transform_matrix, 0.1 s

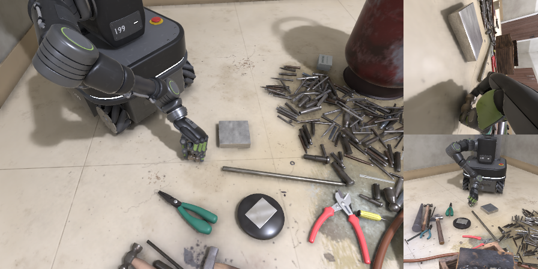R 444 -70 16, 25 -50 -83, 90 44 0, 20, tips 15 26 113, 17 76 113, 6 50 67, -12 46 60, -25 44 55. Camera 787 -365 672, -45 44 -77, 73 69 -3
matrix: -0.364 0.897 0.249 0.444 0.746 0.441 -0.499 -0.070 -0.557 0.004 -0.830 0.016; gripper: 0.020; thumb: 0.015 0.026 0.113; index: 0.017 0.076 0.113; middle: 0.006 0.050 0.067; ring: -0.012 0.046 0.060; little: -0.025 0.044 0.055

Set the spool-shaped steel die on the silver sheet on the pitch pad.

matrix: -0.365 0.897 0.248 0.444 0.746 0.441 -0.499 -0.070 -0.557 0.003 -0.830 0.023; gripper: 0.006; thumb: 0.020 0.054 0.102; index: 0.021 0.051 0.108; middle: 0.006 0.050 0.065; ring: -0.012 0.046 0.059; little: -0.025 0.044 0.054
